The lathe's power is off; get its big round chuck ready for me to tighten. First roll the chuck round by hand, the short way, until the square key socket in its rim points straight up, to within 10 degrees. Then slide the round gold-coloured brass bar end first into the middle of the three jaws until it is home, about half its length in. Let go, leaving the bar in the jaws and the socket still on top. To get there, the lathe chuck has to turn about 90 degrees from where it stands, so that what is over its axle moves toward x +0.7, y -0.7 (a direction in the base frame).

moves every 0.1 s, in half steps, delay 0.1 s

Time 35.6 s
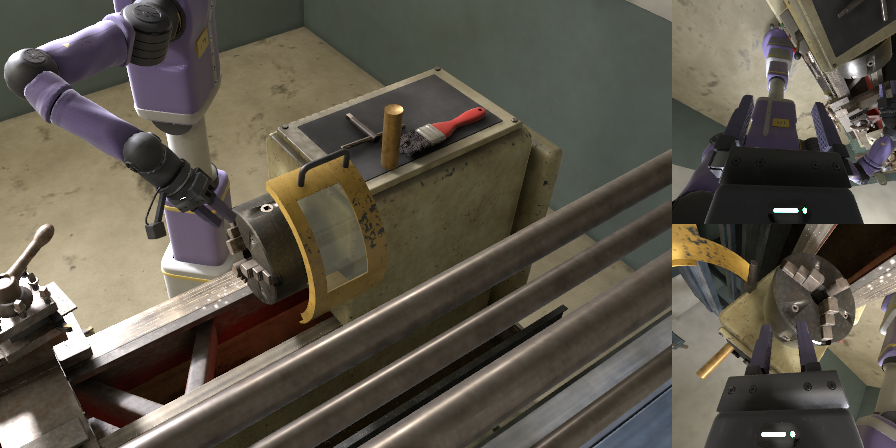C543 R455713476562578496424562522042e378654502 L495642573499600500480500402068e460617611

R533462534469480500500
R532462536469480500500
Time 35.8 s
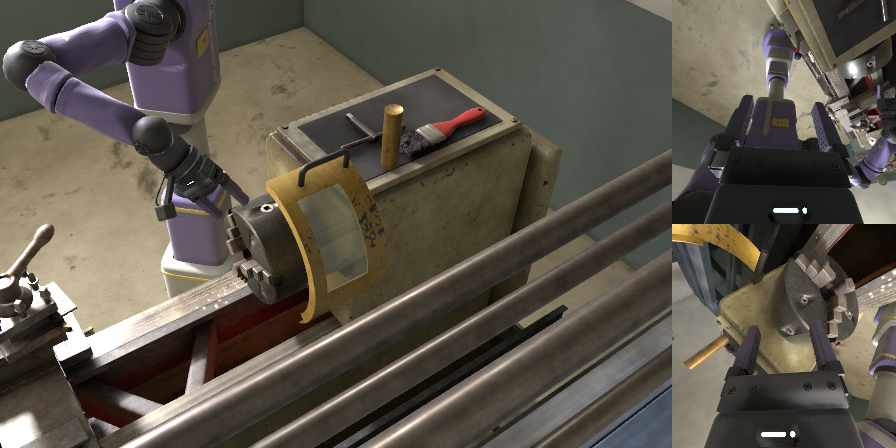C543 R459709480563577491423563509068e379652502 L495642573499600500480500402068e460618610

R534460537471480499500
R534460537469480498500
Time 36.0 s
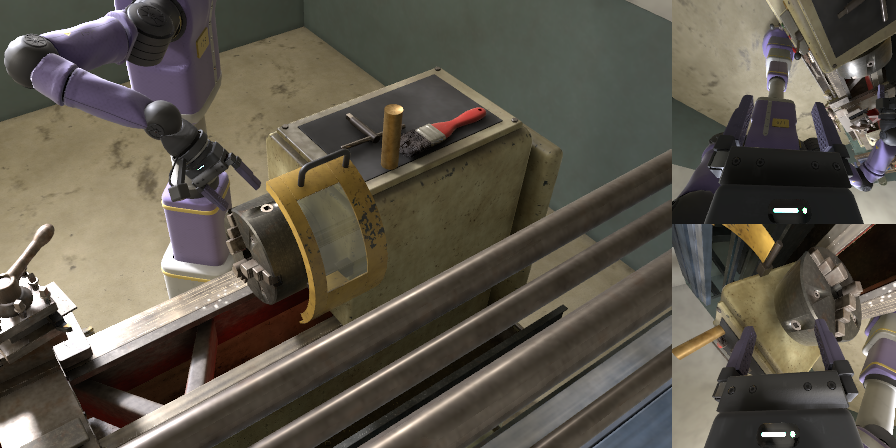C543 R462704483563576487423563496068e380650502 L495642572499600501480500402068e460617610

R532462536468482499500
R533462534469482500500
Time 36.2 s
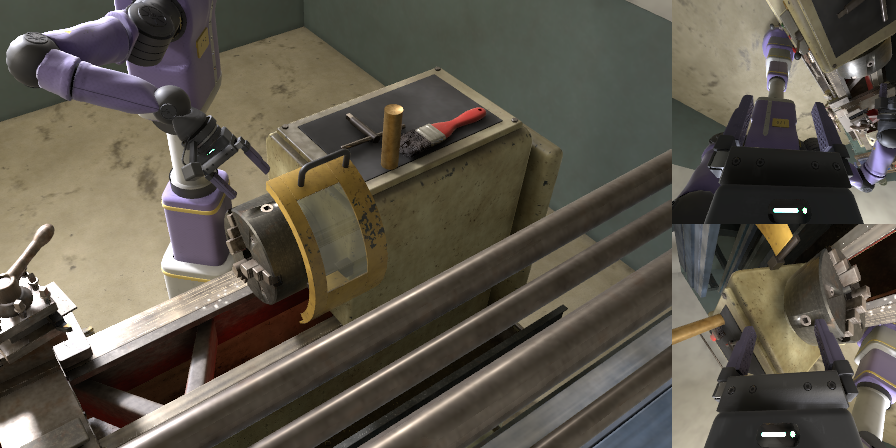C543 R465701486565575484424563486068e381650501 L495642573499600500480500402068e460617611

R536462533469480500500
R539464533469480500500
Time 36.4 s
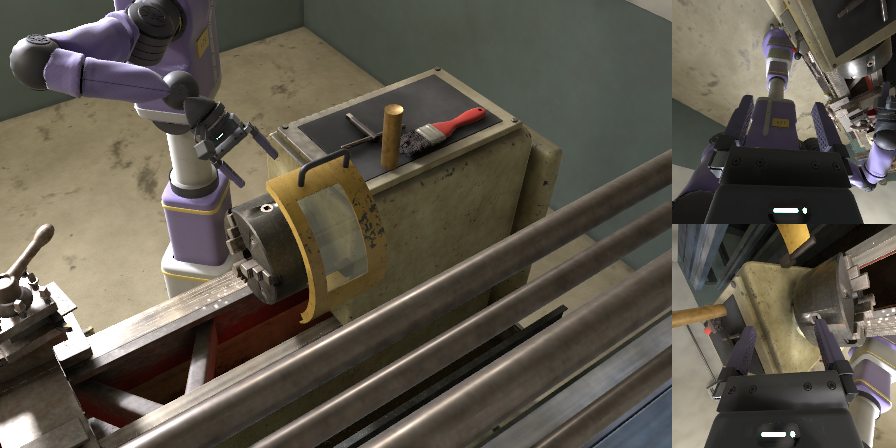C543 R470696490566572478425559470068e384652499 L495642573499600500480500402068e460617610

R540468531471480499500
R543470530471480499500
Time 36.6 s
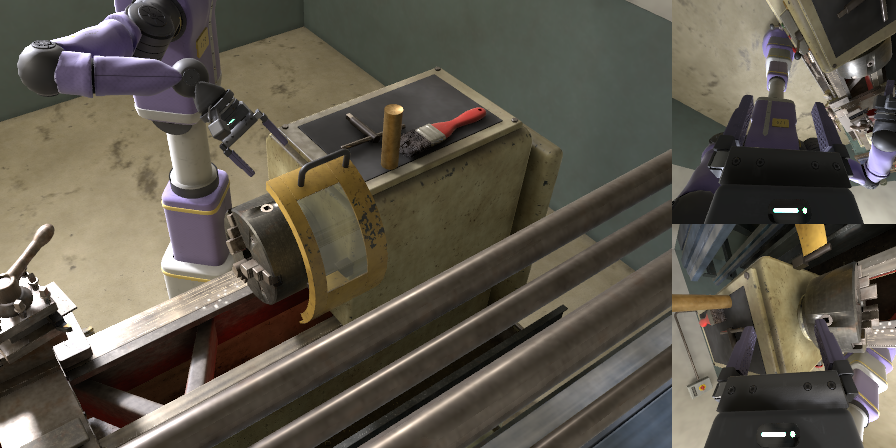C543 R474693493567570476427556461068e386652497 L495642573499600500480500402068e460617610

R546474528469482500500
R550476525468482499500
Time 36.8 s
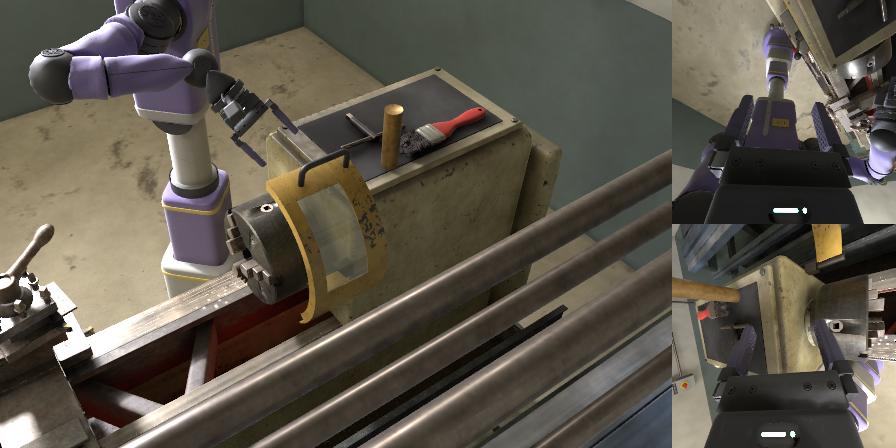C543 R480689497570566473432549446068e395657493 L495642573499600500480500402068e460617610

R551478524468480499500
R551480524469480500500
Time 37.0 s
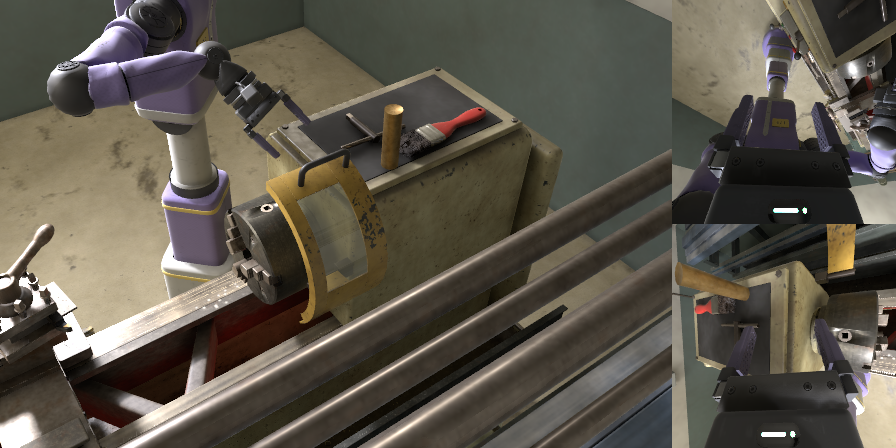C543 R484687498571564470435544438068e399659492 L495642573500600500480500402068e460617610

R554480523471482499500
R554478523469482498500
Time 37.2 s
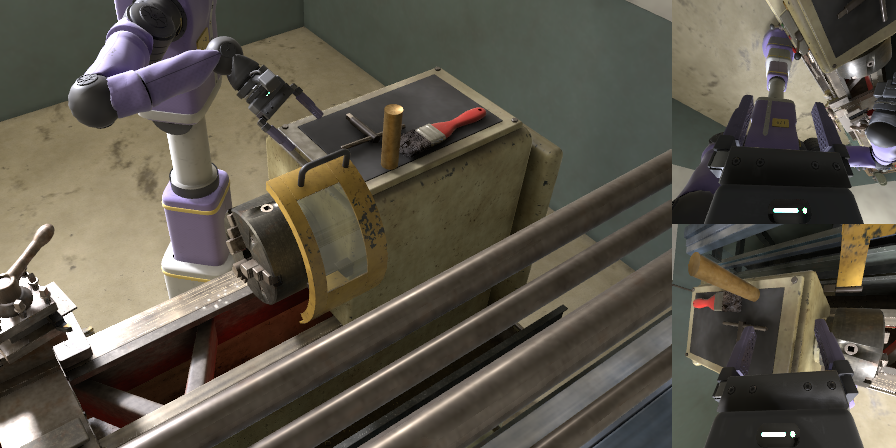C543 R492685501574559468441534427068e410666490 L495642573499600500480500402068e459617611

R553478525468480499500
R553478525469480500500e563522508
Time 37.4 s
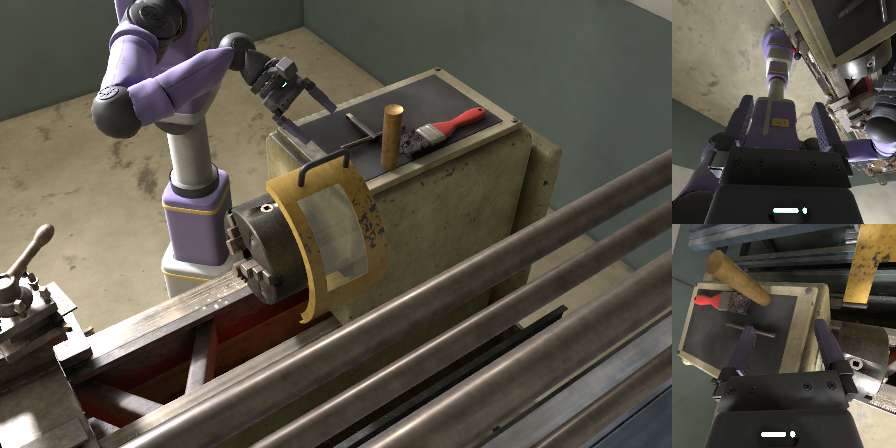C543 R497683503576556467445528421068e414668490 L495642572499600500480500402068e459617611

R551480524469482500500 Le504506493
R548482522471482499500
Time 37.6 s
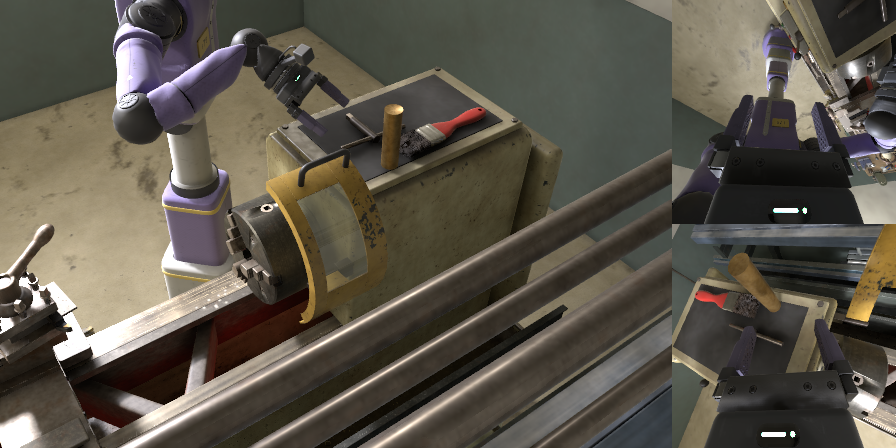C543 R504680505579552466453515413068e425672492 L495642573499600500480500402068e459617611

R541484520475484499500
R527486514482490499500
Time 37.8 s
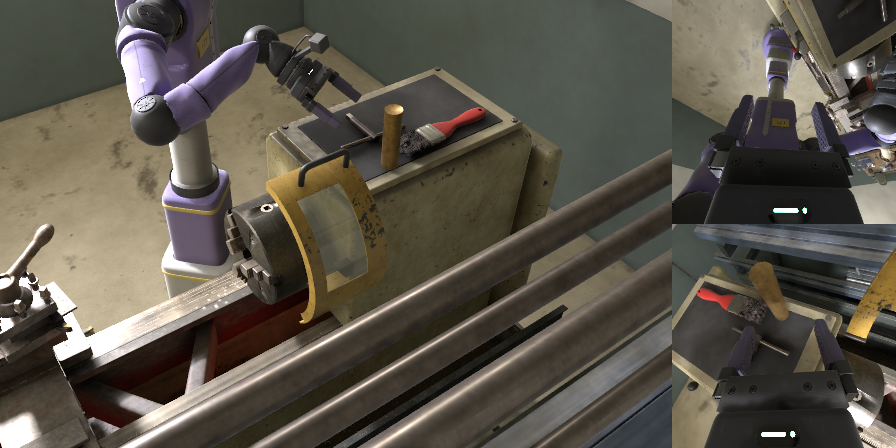C543 R509679507580549466457507410068e427673492 L495642573499600500480500402068e459617611

R513492510491494499500
R503496507
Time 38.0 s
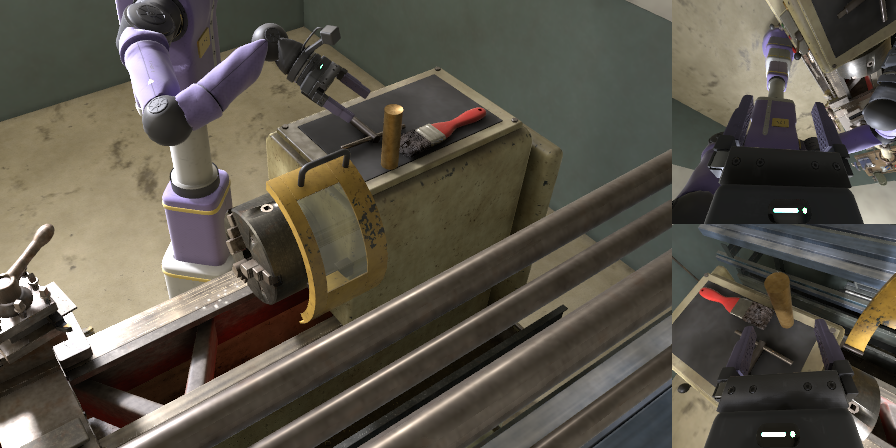C543 R513678509582546466461500408068e431674494 L495642573499600500480500402068e459617611

hold
hold
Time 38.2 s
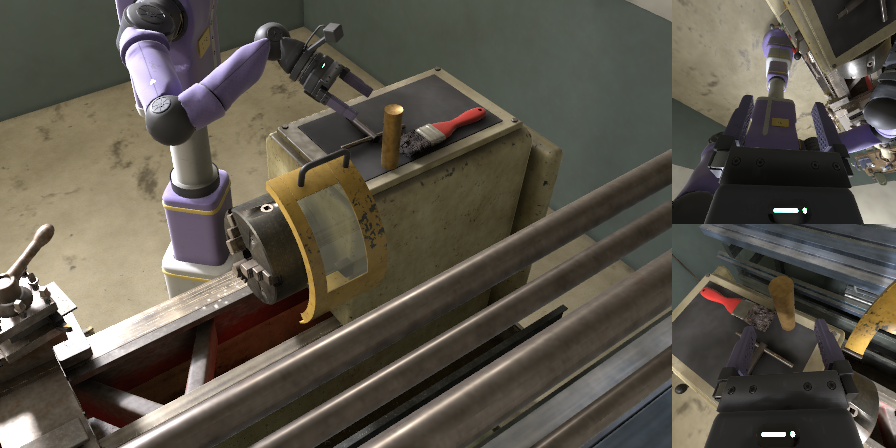C543 R513678509582546466462500407068e431674494 L495642572499600500480500402068e459617611

hold
R526514492
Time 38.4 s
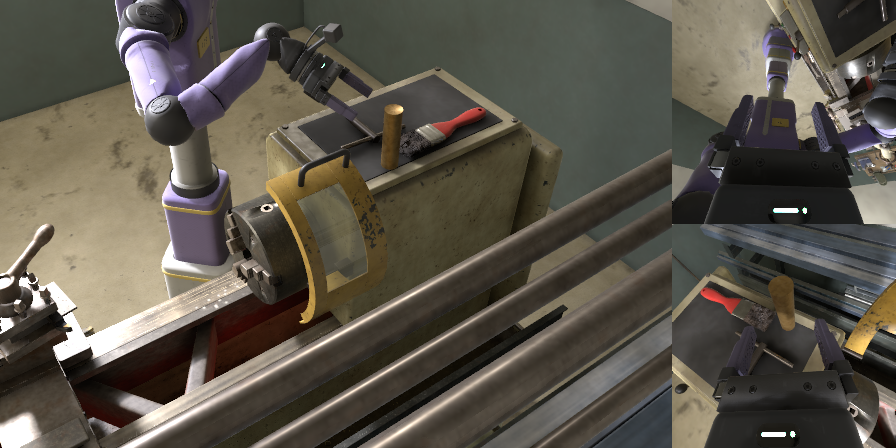C543 R513678509582546466462500407068e431674494 L495642572499600500480500402068e459617611

R554530481498498499500
R560534478e531510514
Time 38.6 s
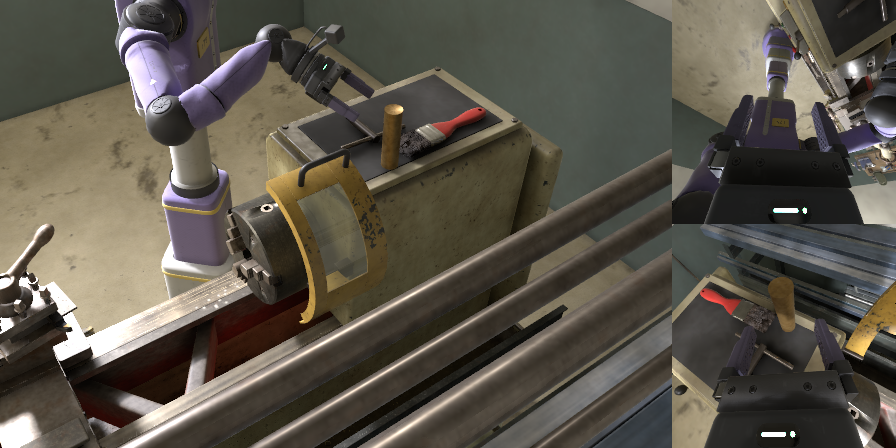C543 R515679508582546466462500407068e432675494 L495642573499600500480500402068e459617611

R554532481e527512514
R543524484e527514516
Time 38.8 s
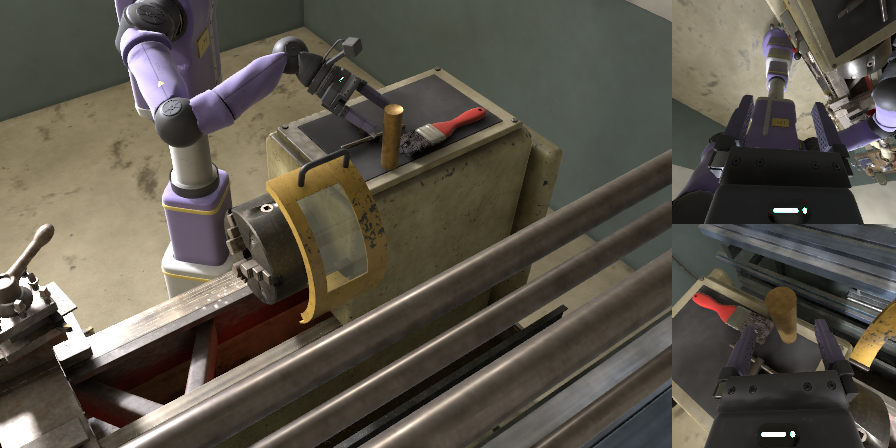C543 R523683505583545467463499407068e436676496 L495642573499600500480500402068e459617610

R531518488e524510514
R515508495
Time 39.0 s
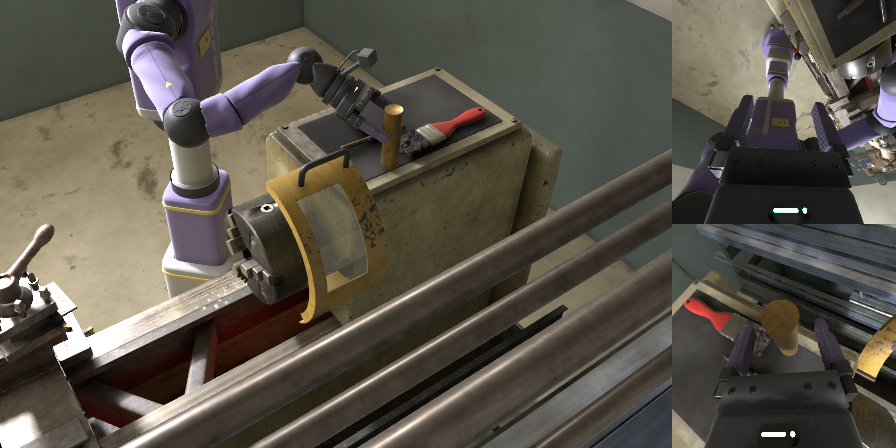C543 R529687502583545467463500407068e439678498 L495642572499600501480500402068e459617611

hold
R498498503
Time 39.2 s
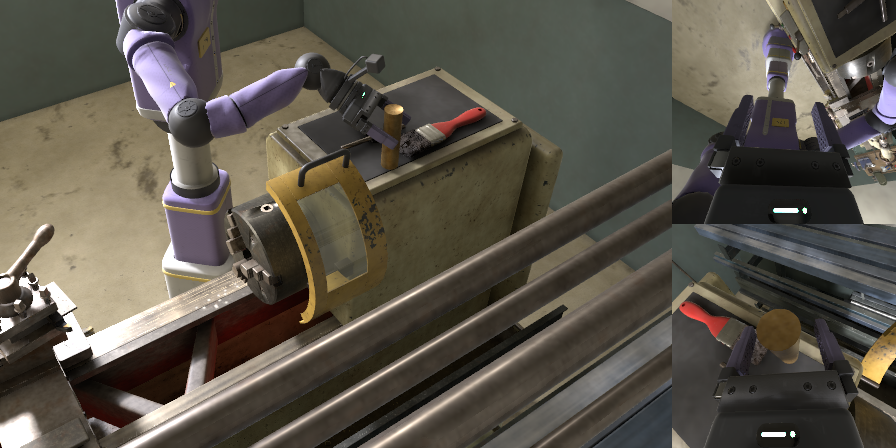C543 R531687502583545467463500407068e440678498 L495642573499600500480500402068e459617611

R498498503500500500460
R498498503500500500460
R498498503500500500460
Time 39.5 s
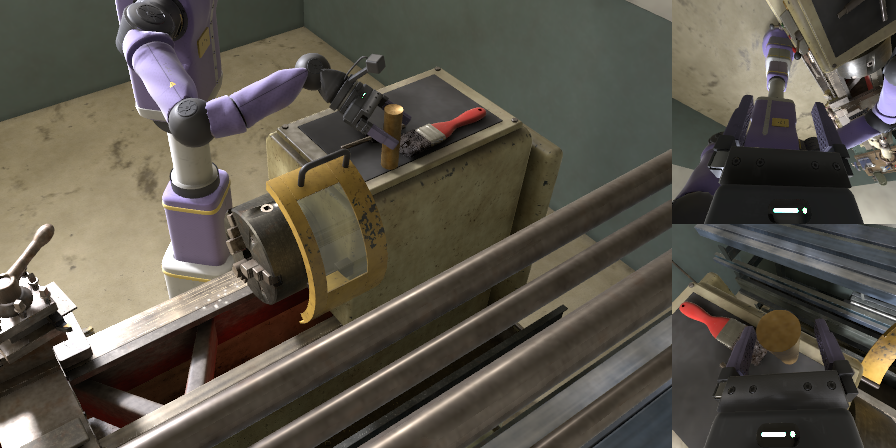C543 R531688502583545467463500407067e440678498 L495642572499600500480500402068e459617611

R498498503500500500460
R495498504500500500460
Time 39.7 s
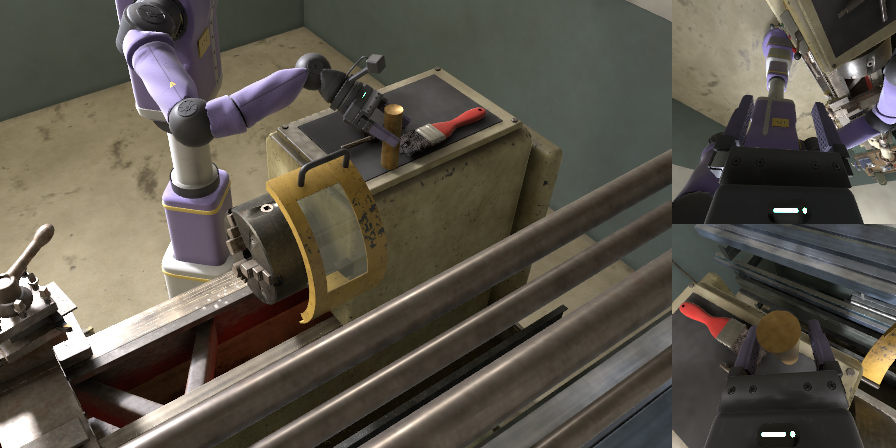C543 R531688502583545467463500407039e440678498 L495642572499600500480500402068e459617611

R495498504500500500468
R495496504
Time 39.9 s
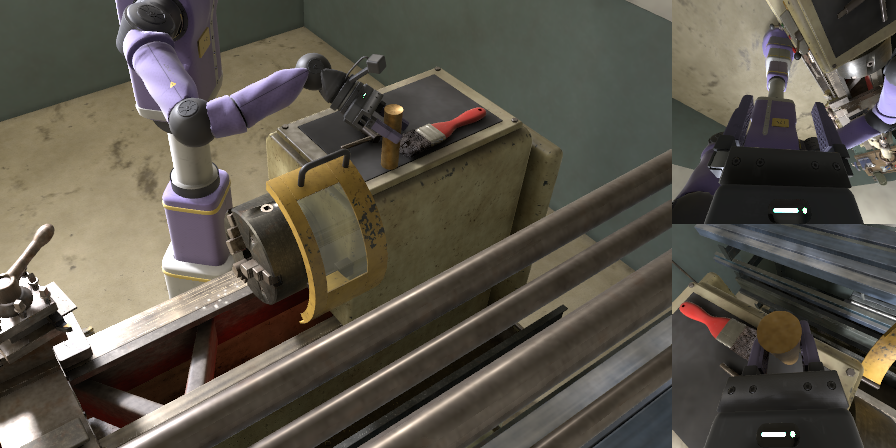C543 R531688502583545467463500407032e440678498 L495642572499600500480500402068e459617611

R495480504
R495462504
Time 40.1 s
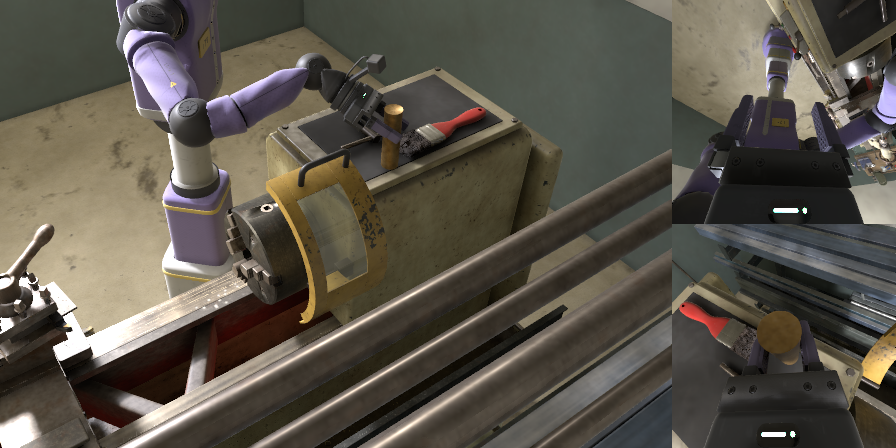C543 R531688502583545467463500407032e440678498 L495642572499600500480500402068e459617611

R497442505
R496432507499500497500
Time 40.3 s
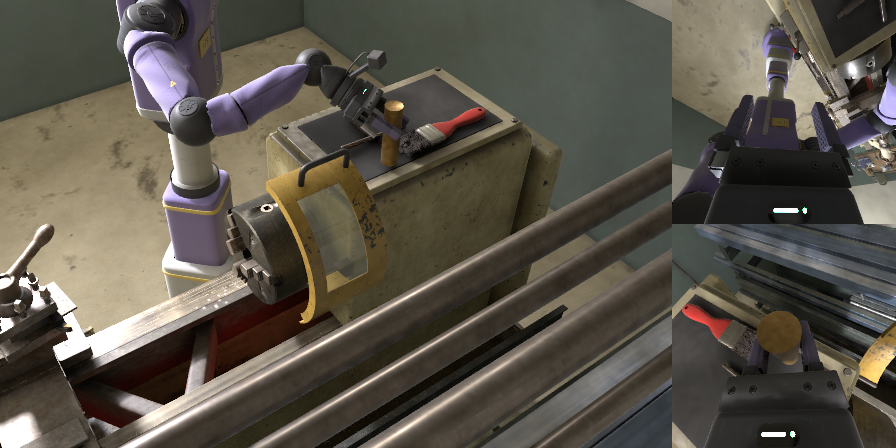C543 R531684501582546467463500407032e440677498 L495642572499600501480500402068e459617611

R494448506
R495470504
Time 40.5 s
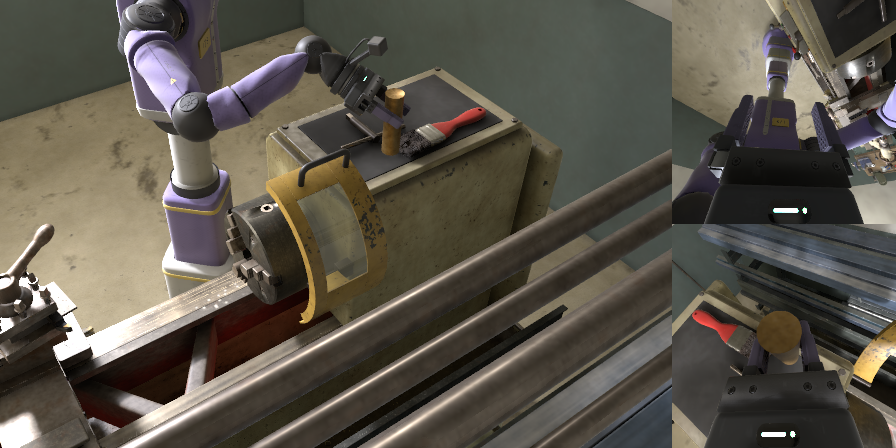C543 R531678502583546467463500407032e441674498 L495642572499600500480500402068e459617611

hold
hold
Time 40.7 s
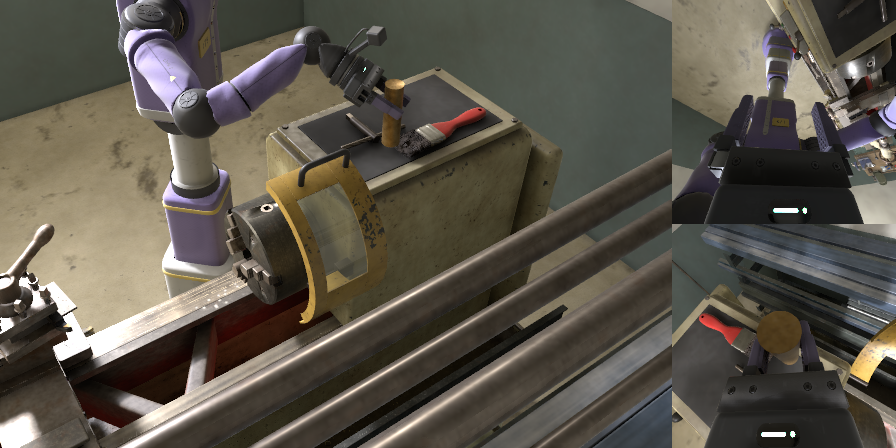C543 R530675502583545467463500407032e442673498 L495642573499600500480500402068e459617611

hold
hold
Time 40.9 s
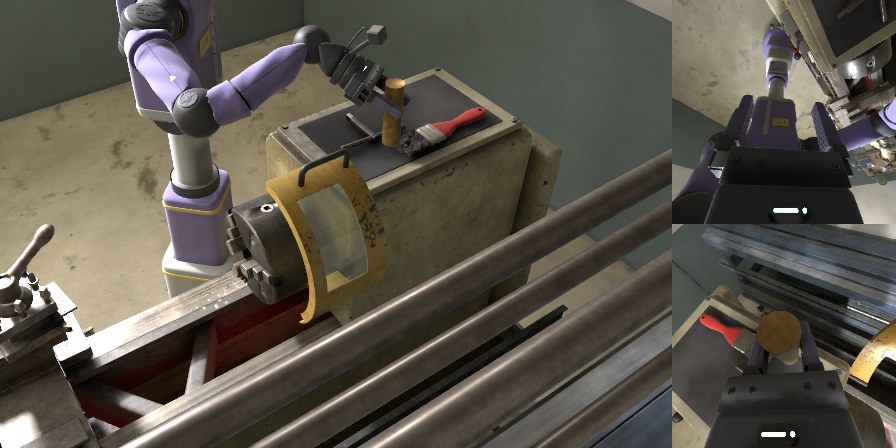C543 R531675501583545467463500407032e442673498 L495642572499600500480500402068e459617611

R496494507
hold
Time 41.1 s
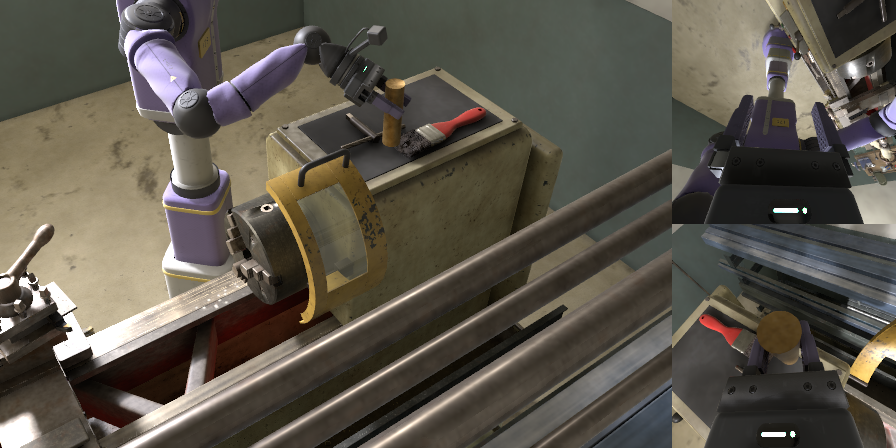C543 R531675501583545467463500407032e442673498 L495642572499600501480500402068e459617611

R475496494507504497500
R440498476517512494500
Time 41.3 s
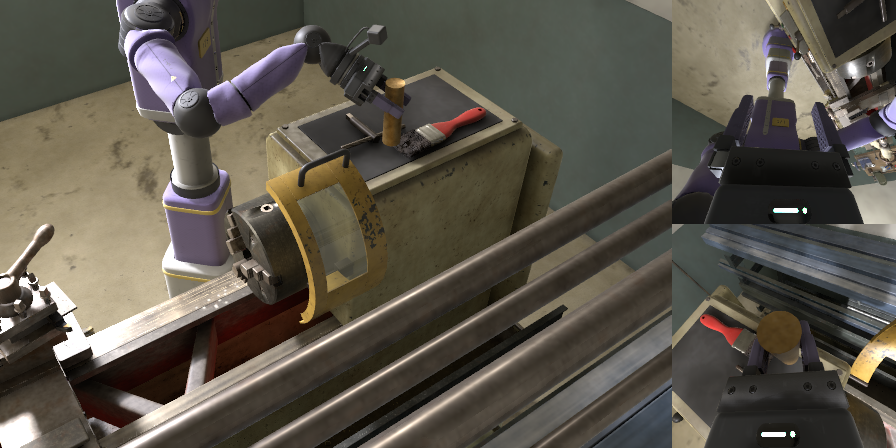C543 R530674502583545467463501407032e440673497 L495642573499600500480500402068e459617611

R415498463527518490500
R409500457530520490500
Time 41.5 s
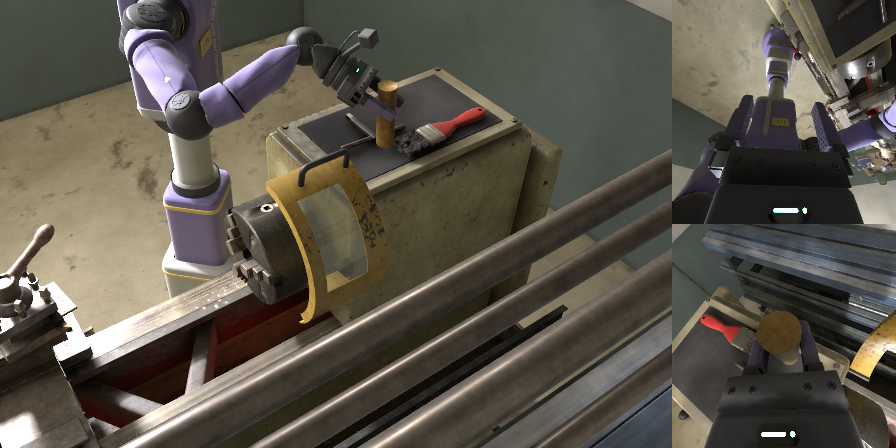C543 R525675499583546467459507409032e436673496 L496642573499600500480500402068e459617611

R409500457530520490500
R412500461528520491500
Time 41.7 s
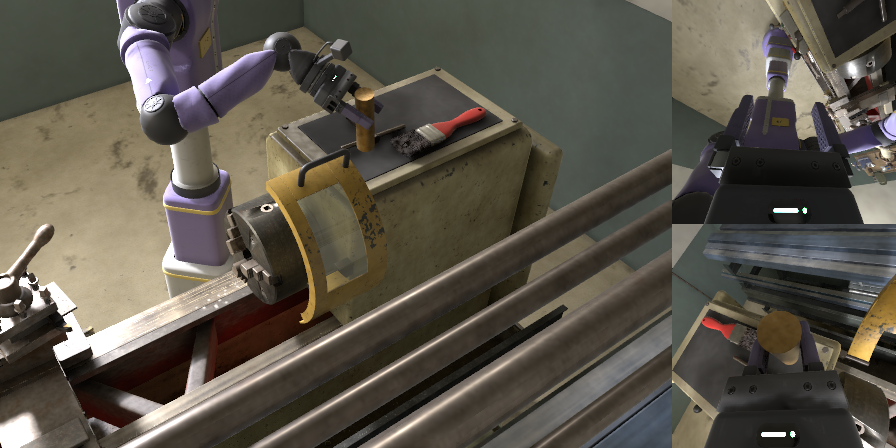C543 R513675493582546466452521415032e421671491 L495642572499600501480500402068e459617611

R413500462528520491500
R414500460530520490500
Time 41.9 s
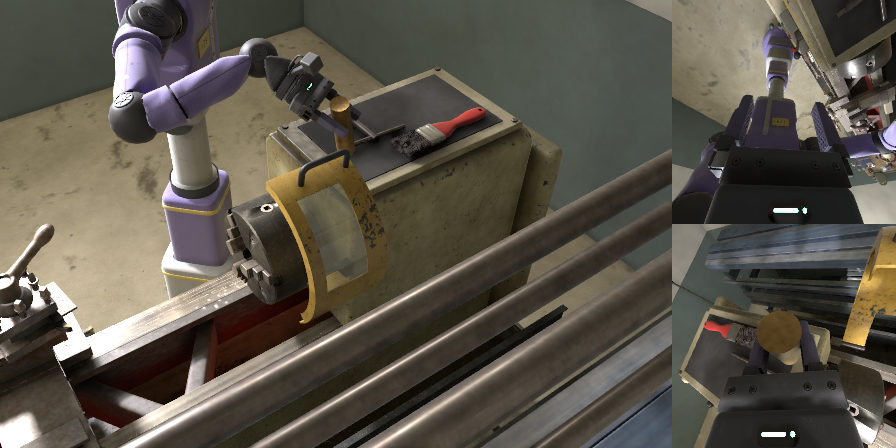C543 R503676488581548465447532421032e410666490 L495642572499600500480500402068e459617611

R413502459530520490500e404446517
R410502460528520491500e411450528
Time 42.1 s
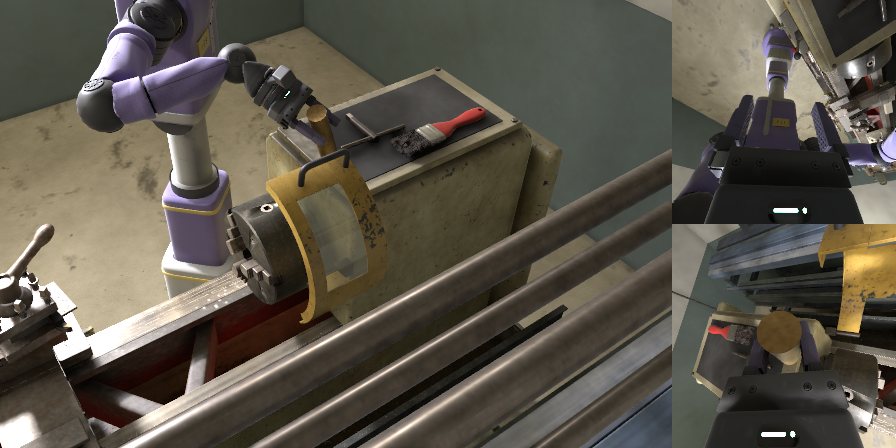C543 R495676483580548465443543430032e398659492 L495642573499600500480500402068e459617611

R410506460530520490500
R413514462530520490500
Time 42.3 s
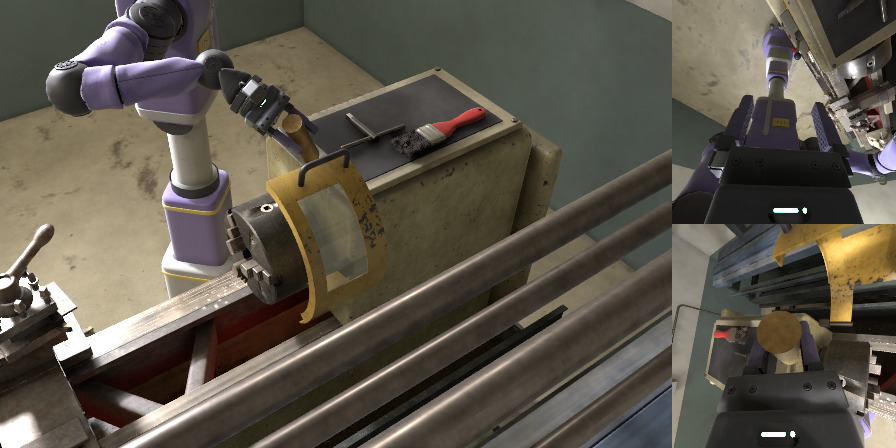C543 R485677479579550464440552439032e388653496 L495642572499600500480500402068e459617611

R417526467530520490500
R423538470530520490500
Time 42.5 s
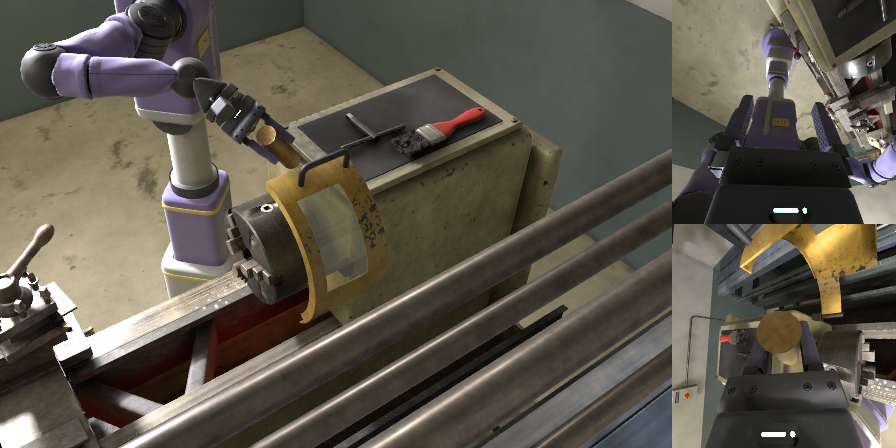C543 R476680474579550464438561450032e381651501 L495642572499600500480500402068e459617611

R428548473528520491500
R428554476530520492500
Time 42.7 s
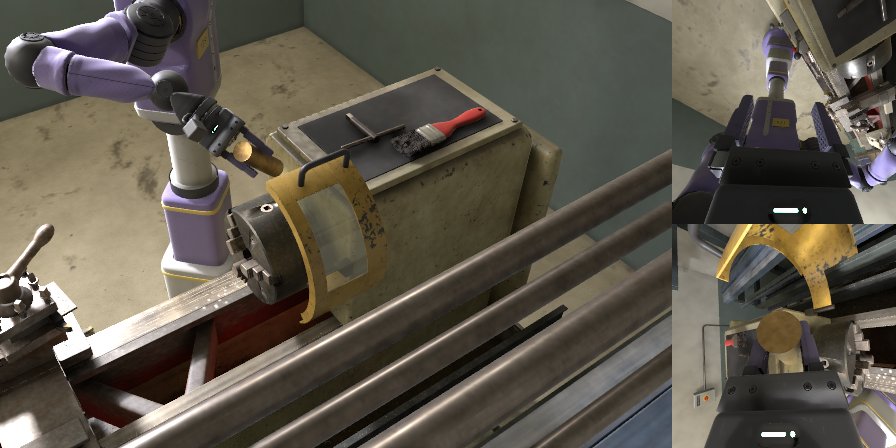C543 R468685471578551464438568461032e377650504 L495642572499600500480500402068e460617611

R430556477531518491500
R433556479528518491500e503468511
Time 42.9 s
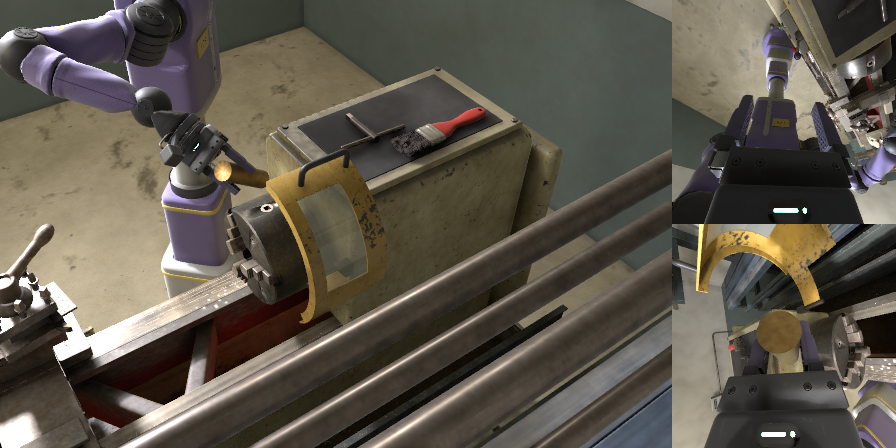C543 R461691467577553465438574474032e374648507 L495642572499600500480500402068e460617611

R435556480526520492500e536442498
R436558482527520490500e556444485
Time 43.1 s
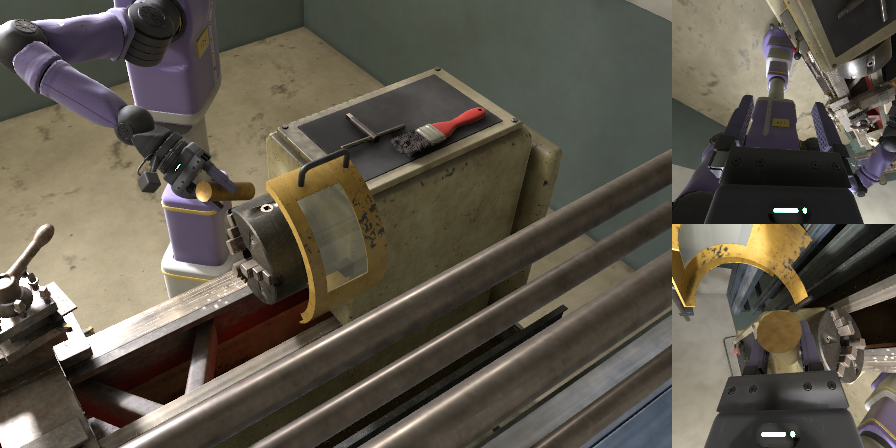C543 R453698464577554465439578486032e377642507 L495642572499600500480500402068e460617611

R442564488530518490500
R449568492530518490500
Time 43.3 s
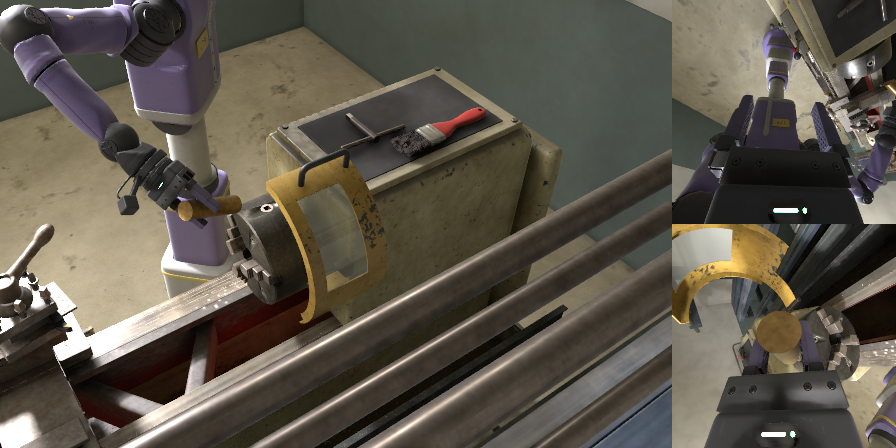C543 R447705462576555465441581499032e381639505 L495642573499600500480500402068e460617611

R456572499530518490500
R465578507530518490500
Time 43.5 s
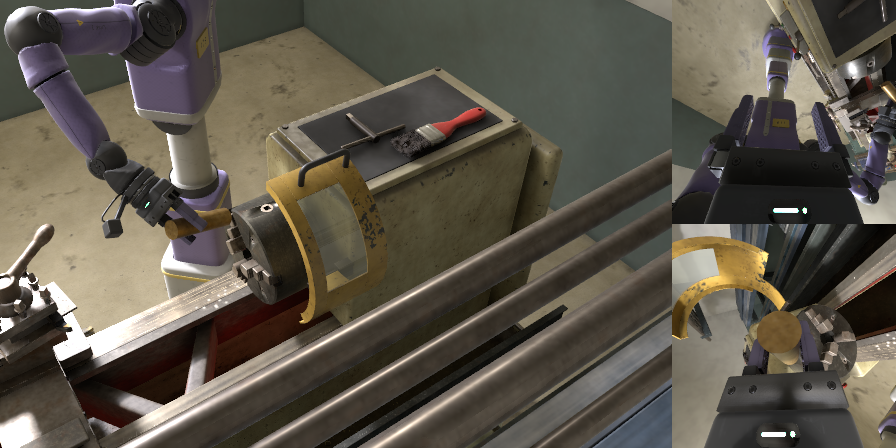C543 R443711460576556466444582509032e382641504 L495642572499600500480500402068e460617611

R476584513530518490500
R482586517531518491500
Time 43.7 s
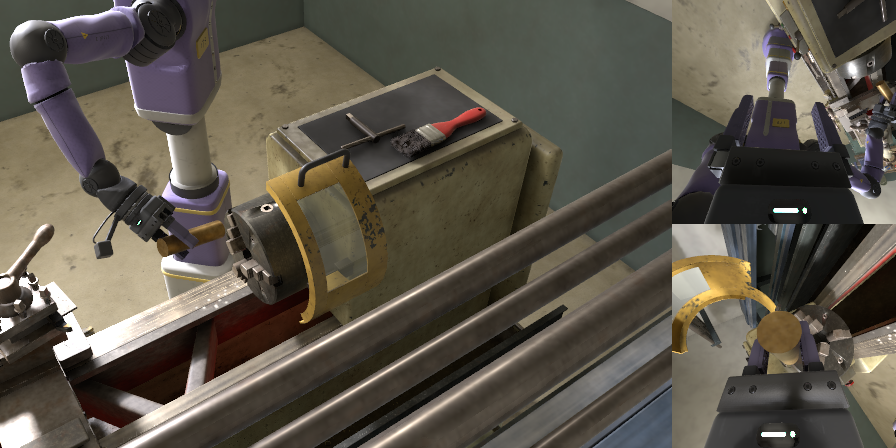C543 R438723460576557467449582525031e386649499 L495642572499600500480500402068e459617611

R486586520530518492500
R488584521528518491500
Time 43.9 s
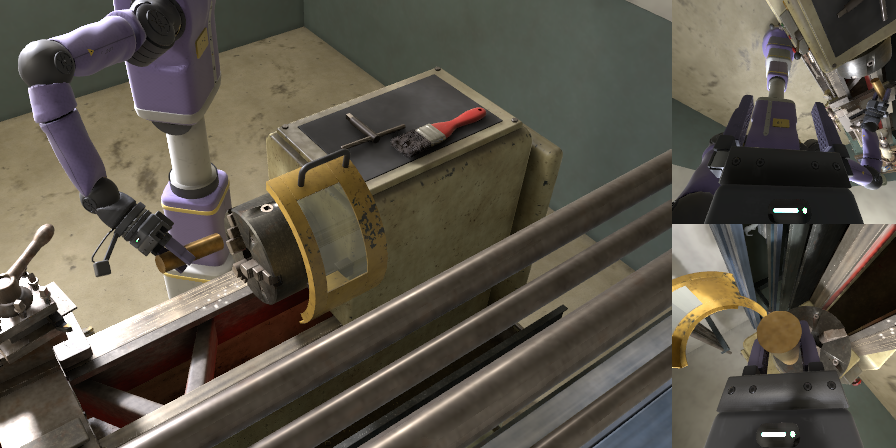C543 R436733462575558468454580538031e389655495 L495642572499600500480500402068e460617611

R492578521524516491500
R499562521517510494500
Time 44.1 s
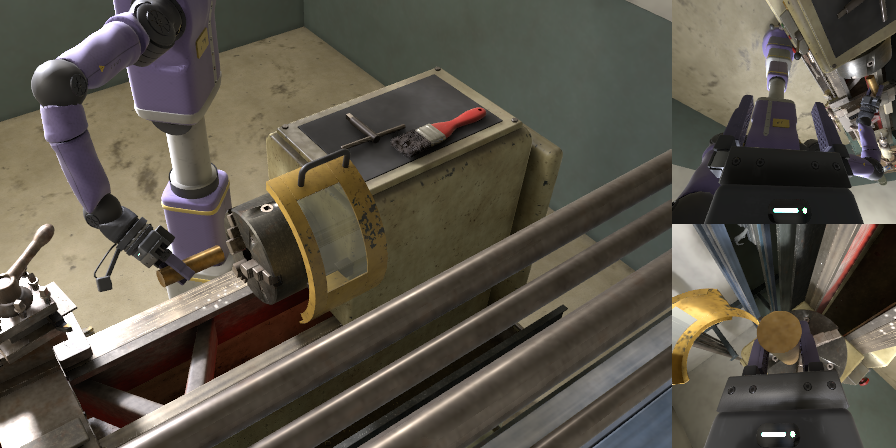C543 R435743463575559469460577549031e394663493 L495642572499600500480500402068e460617611

R506542520512506496500
R509518517
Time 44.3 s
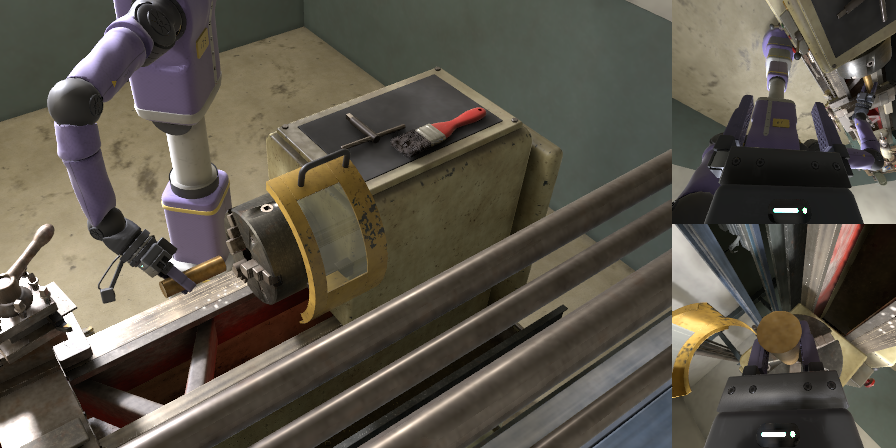C543 R435748464575559470462575554031e396666492 L495642572499600500480500402068e460617611

R506500513
R504494509
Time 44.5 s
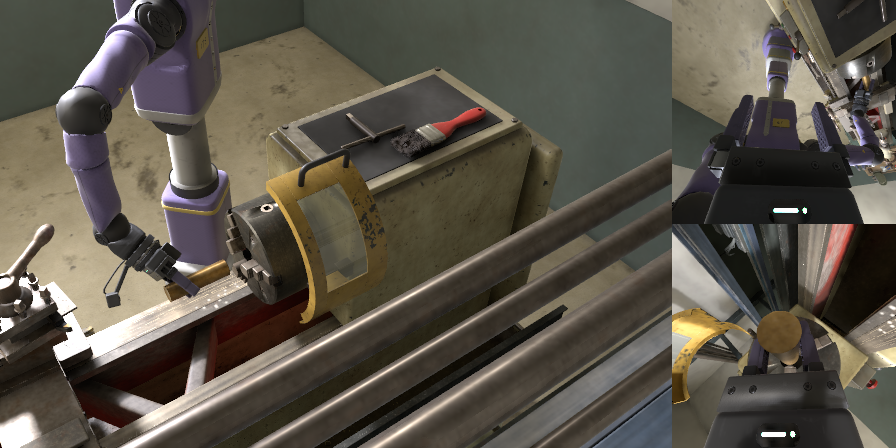C543 R437752466575559470463574556032e398668492 L495642572499600500480500402068e459617611

hold
R500494504
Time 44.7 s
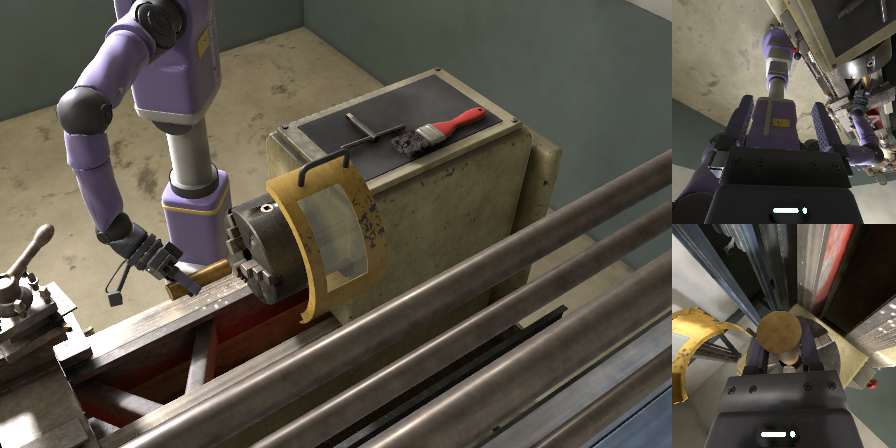C543 R437752466575559470463574556032e398668492 L495642573499600500480500402068e459617611

hold
hold
hold
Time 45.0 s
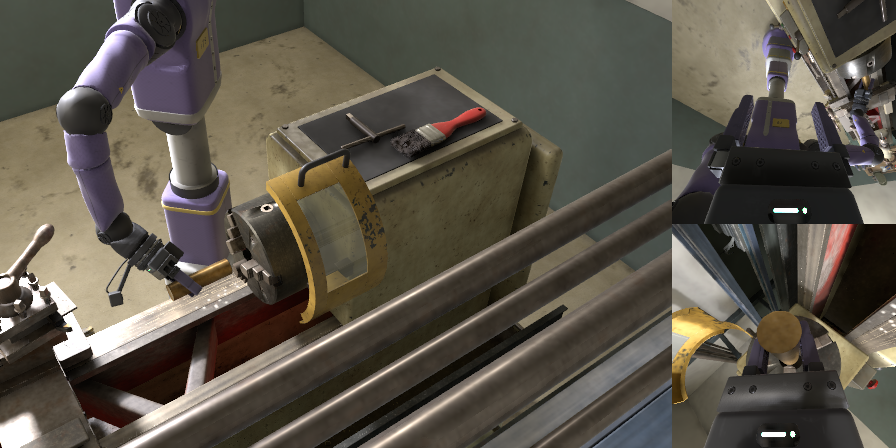C543 R437752466575559470463574556032e398668492 L495642572499600500480500402068e459617611

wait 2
R499492506
hold
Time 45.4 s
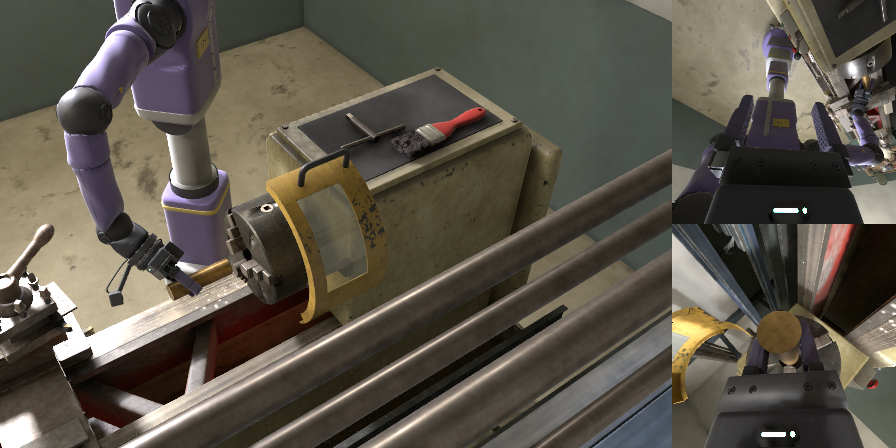C543 R437752466575559470463574556032e398668492 L495642572499600500480500402068e459617611

hold
hold
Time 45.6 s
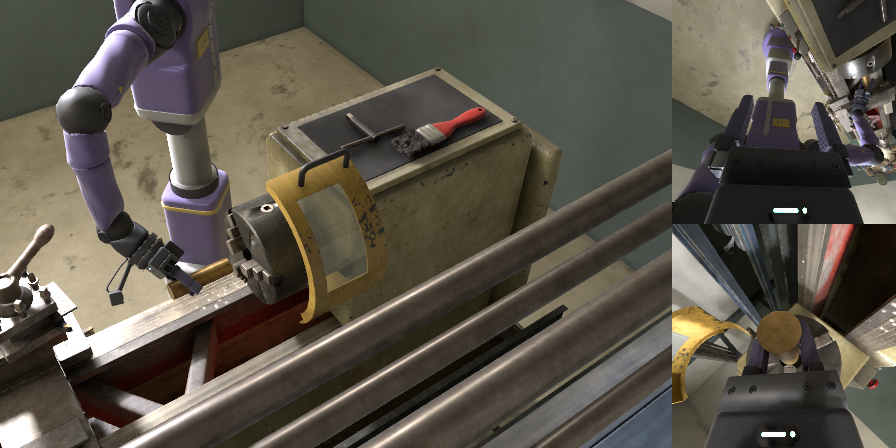C543 R438751467575559470463574556032e398668492 L495642572499600500480500402068e459617611

R505494508
R513496513500498500500
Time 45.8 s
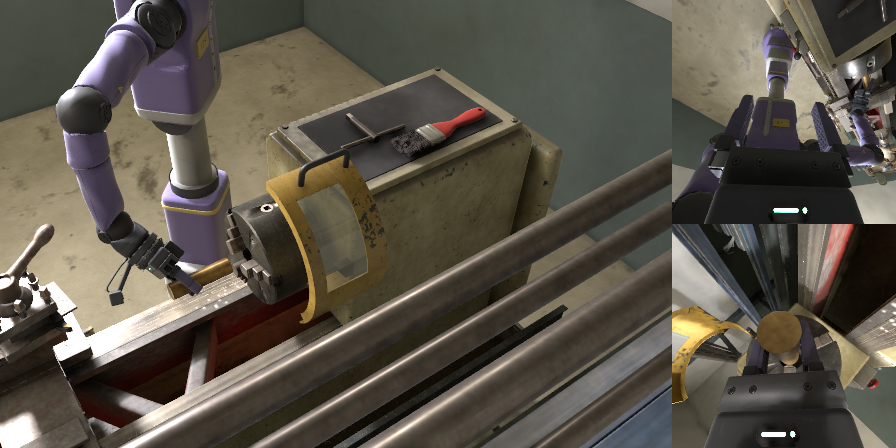C543 R438751467575559470463574556032e398668492 L495642572499600500480500402068e459617611

R514496515
R512494514
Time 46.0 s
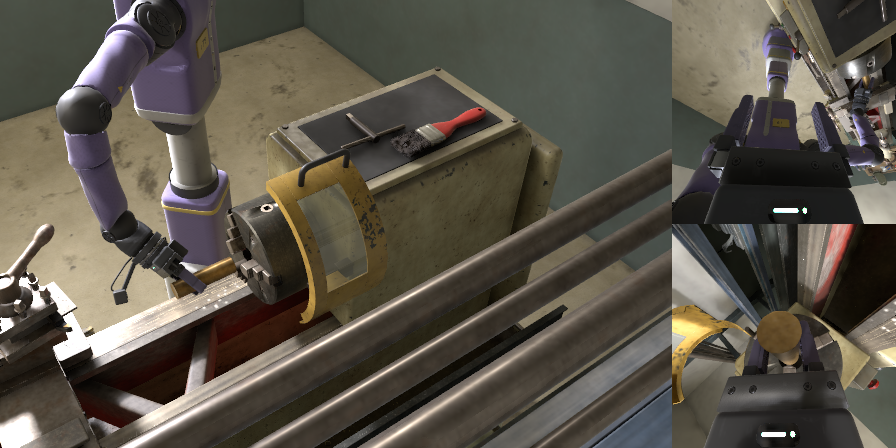C543 R440752468575560471462574556032e398668492 L495642572499600500480500402068e459617611

R511494513
R511494513
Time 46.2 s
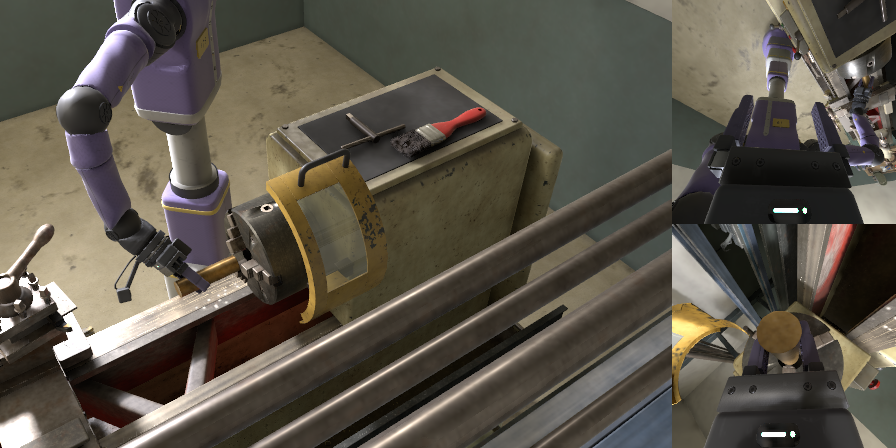C543 R441752469574560470462574556032e398668492 L495642572499600500480500402068e459617611

hold
hold
